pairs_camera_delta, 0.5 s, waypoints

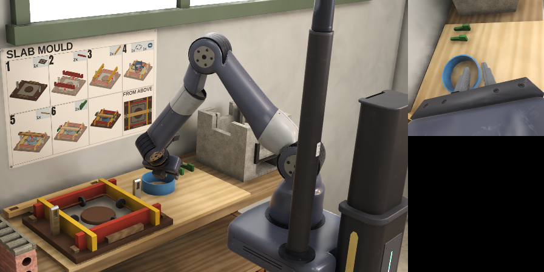R -106 123 1928, 22 42 88, 93 19 -32, 29. Base. Camera 879, 4 -93 -35

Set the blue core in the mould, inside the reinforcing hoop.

position x=+6 y=+34 z=+34 rotation rx=-0.7 ry=-0.1 rz=+0.2 | base forward=+0 left=+0 turn_left=+0.0
